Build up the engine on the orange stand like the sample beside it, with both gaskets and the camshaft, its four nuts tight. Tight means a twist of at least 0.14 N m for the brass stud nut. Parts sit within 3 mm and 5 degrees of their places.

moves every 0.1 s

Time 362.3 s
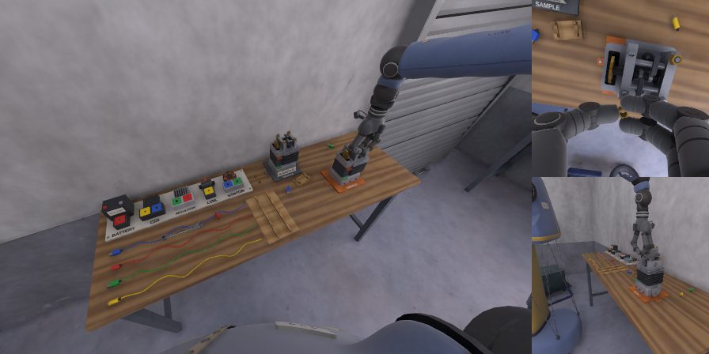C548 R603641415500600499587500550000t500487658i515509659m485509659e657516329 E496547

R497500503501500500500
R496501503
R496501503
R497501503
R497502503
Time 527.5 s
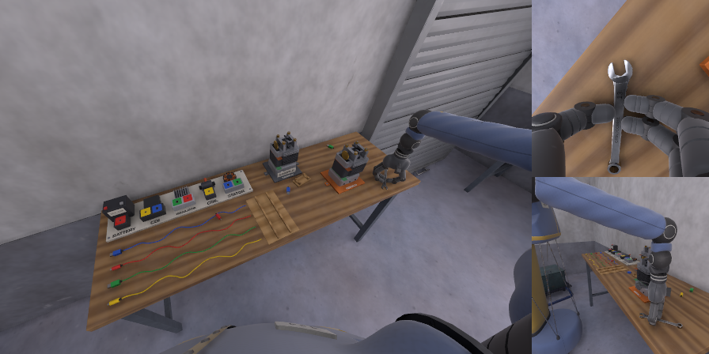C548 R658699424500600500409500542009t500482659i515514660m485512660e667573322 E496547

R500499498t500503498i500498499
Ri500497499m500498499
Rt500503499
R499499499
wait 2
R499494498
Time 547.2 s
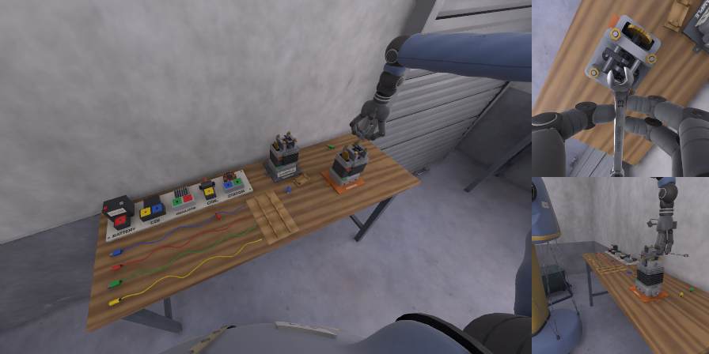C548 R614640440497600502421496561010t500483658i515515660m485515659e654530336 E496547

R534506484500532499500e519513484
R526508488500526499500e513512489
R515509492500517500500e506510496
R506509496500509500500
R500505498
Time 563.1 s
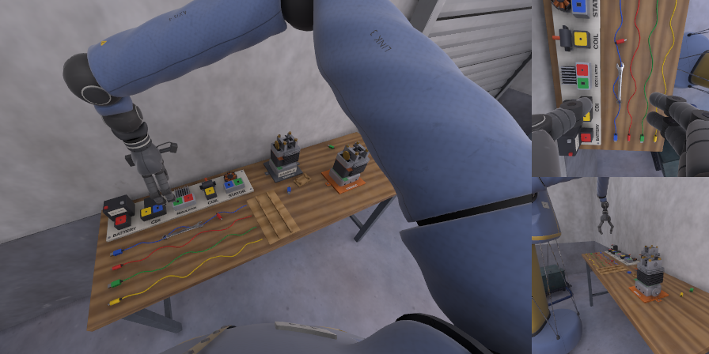C548 R418628352500600500540500408080t500448677i515551678m485550678e521508363 E496547

done
